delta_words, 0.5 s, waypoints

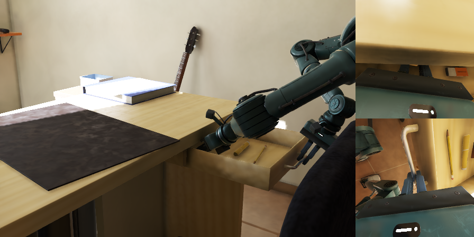R 406 485 1118, -41 89 17, -73 -44 53, 10. L 79 491 1205, -57 61 55, 69 0 72, 22. Camera 510, 0 30 95, 100 0 0

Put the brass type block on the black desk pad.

R right 2 down 2 near 1 tipaway 0 close 3 L right 18 up 7 near 19 tipnear 1 tipright 1 close 22
